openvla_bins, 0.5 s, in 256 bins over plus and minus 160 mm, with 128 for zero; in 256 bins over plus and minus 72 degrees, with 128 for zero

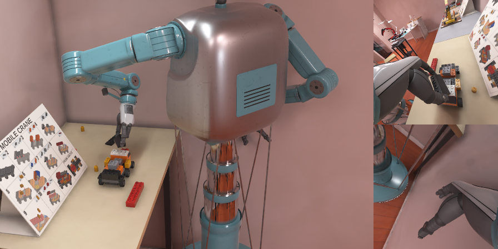R 306 72 2061, 42 83 37, -77 11 62, 96, tips 15 -12 123, 21 106 124, 4 106 125. L -252 57 1787, -28 90 33, -37 -42 83, 39, tips 15 -10 125, 15 -82 125, 6 -45 63. Base. Camera 982, -1 -89 -45

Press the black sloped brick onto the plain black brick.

128 128 128 128 128 128 255 128 128 128 128 128 128 128 128 128 115 164 74 128 62 94 62 128 128 128 128 128 128 128 128 128 128 128 128
